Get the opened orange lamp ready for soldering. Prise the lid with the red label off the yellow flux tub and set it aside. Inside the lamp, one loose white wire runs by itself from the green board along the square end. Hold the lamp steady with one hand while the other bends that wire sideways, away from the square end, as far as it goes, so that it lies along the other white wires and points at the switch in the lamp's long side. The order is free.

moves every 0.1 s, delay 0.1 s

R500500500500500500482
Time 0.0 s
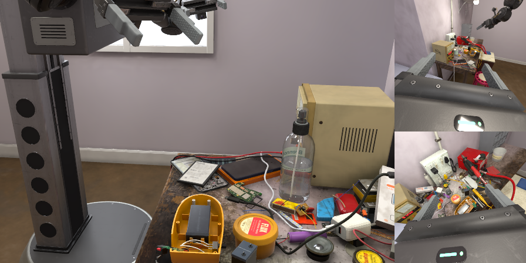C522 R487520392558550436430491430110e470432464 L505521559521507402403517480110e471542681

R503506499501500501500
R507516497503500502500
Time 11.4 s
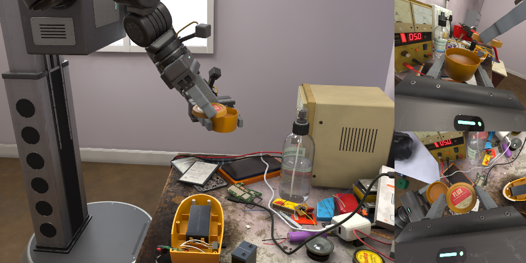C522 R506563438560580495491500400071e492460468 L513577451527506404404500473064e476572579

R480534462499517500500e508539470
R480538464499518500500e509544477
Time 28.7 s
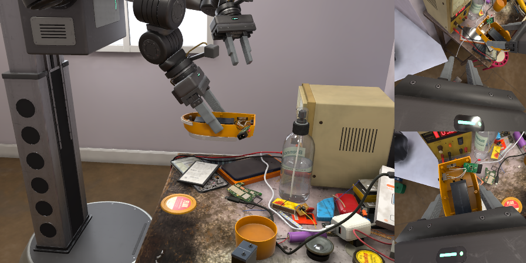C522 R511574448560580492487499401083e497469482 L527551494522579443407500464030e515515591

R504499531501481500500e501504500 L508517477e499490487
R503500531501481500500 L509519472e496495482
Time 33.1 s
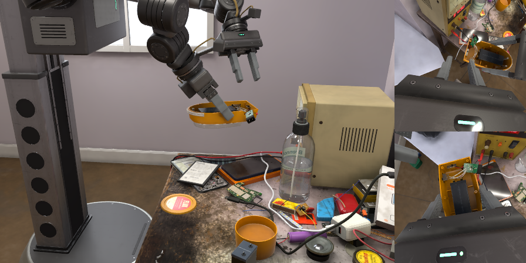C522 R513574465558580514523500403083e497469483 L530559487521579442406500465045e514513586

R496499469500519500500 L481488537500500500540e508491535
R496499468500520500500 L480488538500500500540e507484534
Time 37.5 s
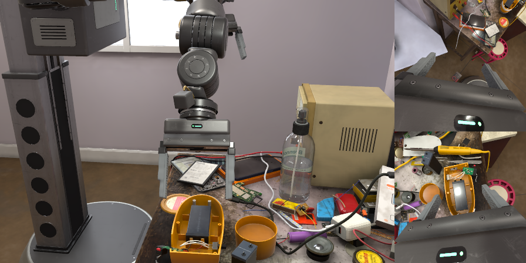C522 R495581384498580440400500503105e502497482 L516551512522579442406500465110e518502610

R489472523500488500500
R492480517500490500500
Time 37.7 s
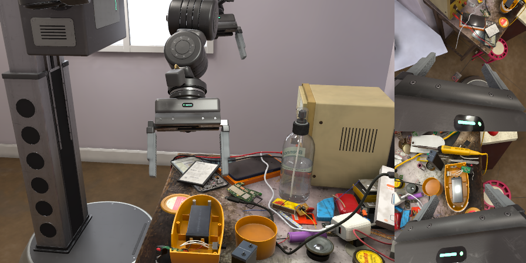C522 R492574390503580440400500495110e501491487 L516551512522579442406500465110e518502610

R495487511500493500500
R498494505 L500500500
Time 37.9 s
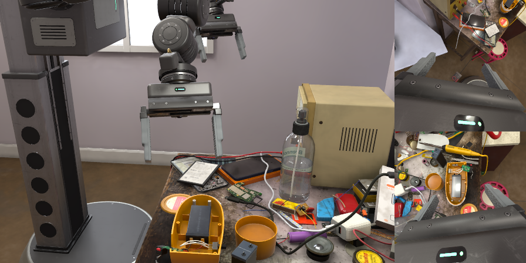C522 R491569394508580440401500487110e500487491 L516551512522579442406500465110e518502610

hold
R499500500
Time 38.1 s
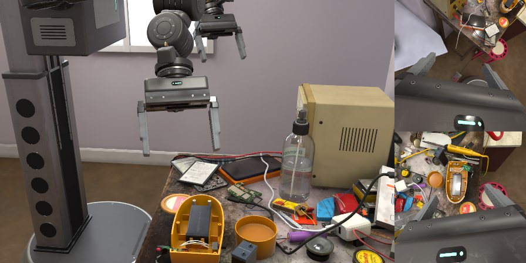C522 R490568395510579440401500484110e500486491 L516551512522579442406500465110e518502610

hold
hold
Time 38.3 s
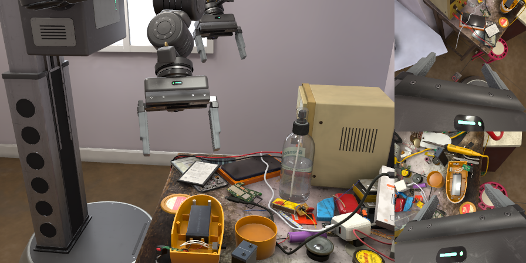C522 R490568395510580440401500484110e500486491 L516551512522579442406500465110e518502610

hold
hold
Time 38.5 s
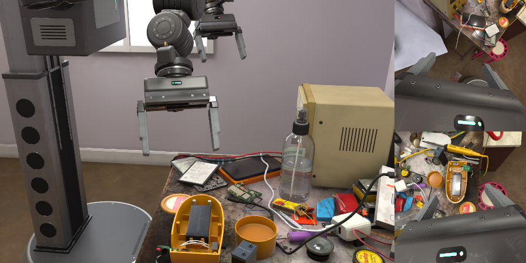C522 R490568395510580440401500484110e500486491 L516551512522579442406500465110e518502610

hold
hold
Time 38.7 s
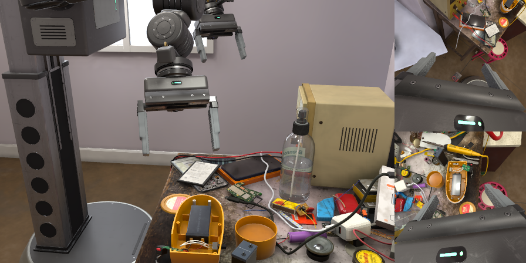C522 R490568395510580440401500484110e500486491 L516551512522579442406500465110e518502610

hold
hold
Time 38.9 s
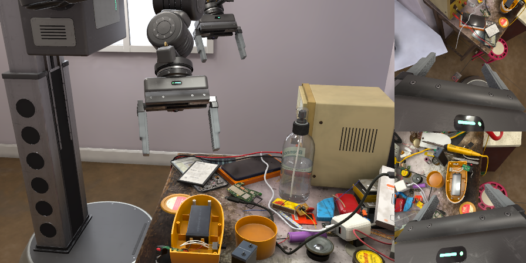C522 R490568395510580440401500484110e500486491 L516551512522579442406500465110e518502610

done
